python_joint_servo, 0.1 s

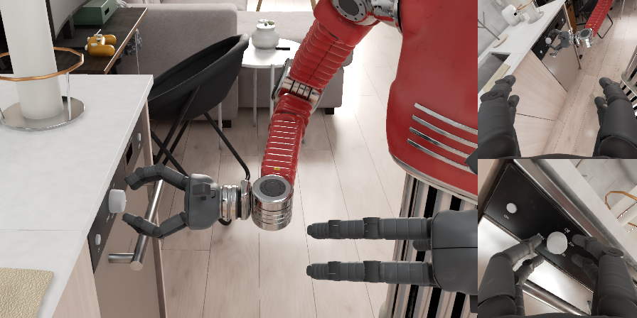R joints -23 40 -21 122 -71 -81 147, 371 -454 801, 71 -71 0, -51 -51 69, 48, tips 19 -32 147, 18 32 147, -18 32 146, -18 -31 147. L joints 37 35 -27 128 -90 78 -147, 395 30 977, -1 -84 -53, -87 28 -41, 126, tips 18 74 147, 18 -74 147, -18 -74 147, -18 74 147. Torso joints 384. Camera 792 253 1329, -60 -64 -49, -72 69 -1
right.servo_j([-0.402, 0.695, -0.362, 2.127, -1.232, -1.409, 2.574])
right.gripper.move(0.048)
right.move_thumb(0.019, -0.032, 0.147)
right.move_index(0.018, 0.032, 0.147)
right.move_middle(-0.018, 0.032, 0.146)
right.move_ring(-0.018, -0.031, 0.147)
left.servo_j([0.649, 0.616, -0.474, 2.238, -1.579, 1.358, -2.560])
left.gripper.move(0.126)
left.move_thumb(0.018, 0.074, 0.147)
left.move_index(0.018, -0.074, 0.147)
left.move_middle(-0.018, -0.074, 0.147)
left.move_ring(-0.018, 0.074, 0.147)
torso.move(0.384)

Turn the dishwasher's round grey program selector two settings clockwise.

right.servo_j([-0.450, 0.661, -0.431, 2.174, -1.323, -1.472, 2.567])
right.gripper.move(0.050)
right.move_thumb(0.019, -0.033, 0.147)
right.move_index(0.018, 0.033, 0.147)
right.move_middle(-0.018, 0.033, 0.146)
right.move_ring(-0.018, -0.033, 0.147)
